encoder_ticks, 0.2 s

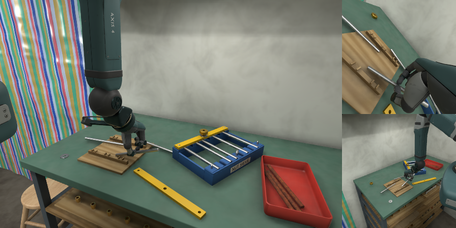R joints 25 57 127 -42 -9, 452 -173 38, -3 -9 -100, 95 -31 0, 0, tips 18 35 106, 19 55 108, 6 44 65. Torso joints 765. Base. Camera -112 -331 393, 93 8 -36, 9 -100 0
2334,2695,3497,1576,1946,0,18,35,106,19,55,108,6,44,65,765,0,0,2048

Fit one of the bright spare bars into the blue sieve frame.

2334,2695,3498,1576,1946,0,18,40,104,20,50,106,6,45,63,765,0,0,2048
